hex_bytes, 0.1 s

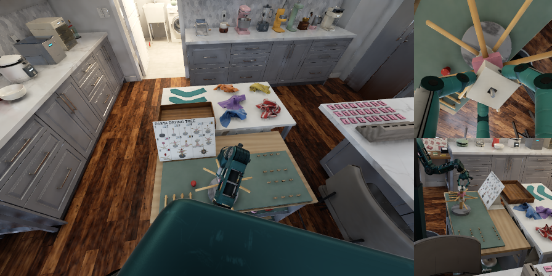R 97 699 371, 0 100 -1, 28 -1 -96, 50, tips 0 -20 151, 34 20 152, -36 20 152. Base. Head -75 50. Camera 975, 0 77 64, 100 0 0

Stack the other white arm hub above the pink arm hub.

800800800800800800C308008008007F37F38007F47FF803800800800800800
